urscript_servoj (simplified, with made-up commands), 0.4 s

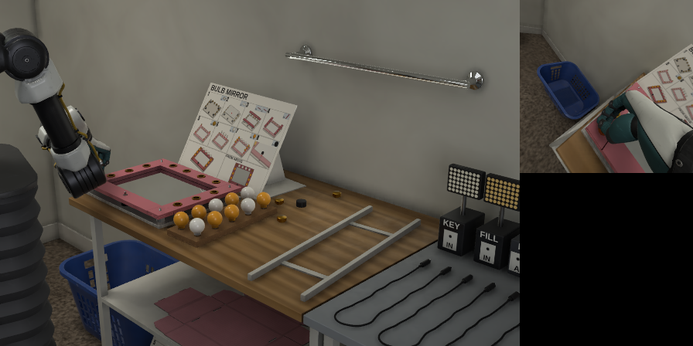R joints 5 21 96 -9 -76 54, 447 -426 58, 1 0 -100, 63 -78 0, 0, tips 27 49 118, 23 56 125, 5 60 126, -10 43 56, -22 42 51. Torso joints 399. Base. Camera -1564 92 779, 83 -45 -34, -48 -88 -1
servoj([0.0818, 0.3599, 1.6692, -0.1539, -1.3315, 0.9498])
rq_move(255)
set_thumb([0.027, 0.049, 0.118])
set_index([0.023, 0.056, 0.125])
set_middle([0.005, 0.060, 0.126])
set_ring([-0.010, 0.043, 0.056])
set_little([-0.022, 0.042, 0.051])
set_torso([0.399])
set_base([0.000, 0.000, 0.0000])

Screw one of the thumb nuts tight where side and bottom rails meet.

servoj([0.0734, 0.3635, 1.6765, -0.1510, -1.3416, 0.9480])
rq_move(172)
set_thumb([0.016, 0.021, 0.125])
set_index([0.024, 0.071, 0.126])
set_middle([0.007, 0.073, 0.126])
set_ring([-0.010, 0.041, 0.063])
set_little([-0.021, 0.039, 0.056])
set_base([0.000, 0.000, -0.0001])
